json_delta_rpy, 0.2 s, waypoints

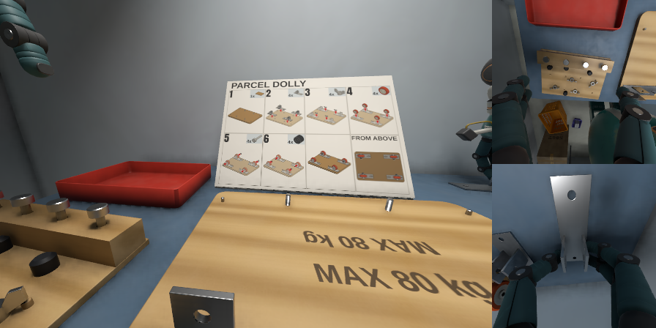R 615 -537 36, -2 -30 -95, 99 -10 1, 28, tips 0 -22 145, 12 23 146, -12 23 146. L 328 292 209, 0 0 -100, 0 -100 0, 126, tips 0 75 145, 12 -74 147, -12 -74 147. Base. Camera 190 12 155, 96 12 -25, 13 -99 0

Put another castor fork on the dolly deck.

{"right": {"position": {"x": -1.0, "y": 3.9, "z": 29.5}, "rotation": {"roll": 0.0, "pitch": 0.0, "yaw": 0.3}, "grip": 0.10, "thumb": {"thumb_x": 0.0, "thumb_y": 29.7, "thumb_z": -14.4}, "index": {"index_x": 0.0, "index_y": -24.0, "index_z": -9.0}, "middle": {"middle_x": 0.0, "middle_y": -24.7, "middle_z": -9.0}}, "left": {"position": {"x": -0.1, "y": 0.1, "z": 0.0}}, "base": {"forward": -0.1, "left": 0.0, "turn_left": 0.0}}
